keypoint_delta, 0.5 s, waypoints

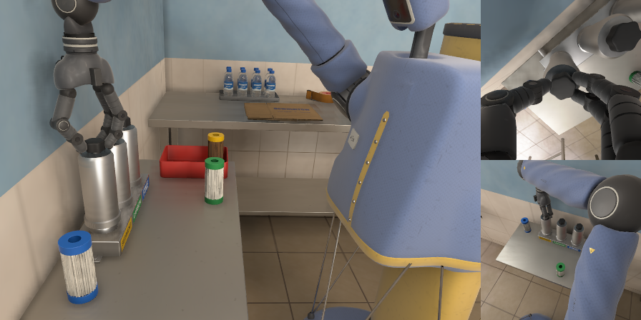R -295 262 698, 0 100 1, 63 0 78, 30, tips 0 -26 175, 15 26 177, -15 27 177. Base. Camera 511, 2 39 92, 100 -5 0

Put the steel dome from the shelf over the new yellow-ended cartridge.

R501510501510500511491500487t500526489i500479493m500479493 B500500500
